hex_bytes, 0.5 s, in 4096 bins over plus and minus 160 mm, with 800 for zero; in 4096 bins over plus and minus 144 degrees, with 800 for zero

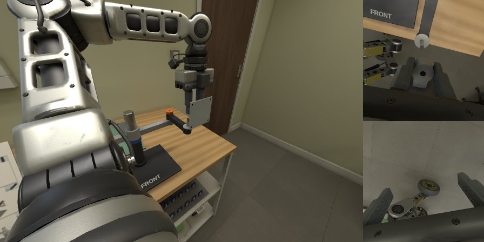R 335 507 -465, 0 100 0, -42 0 -91, 110. L 40 164 366, 1 100 -2, 80 0 60, 31. Base. Head 55 30. Camera 1224, 0 50 87, 100 0 0

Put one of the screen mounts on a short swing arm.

8008008008008008000008FD7A58E3800800800CEE800800800800800
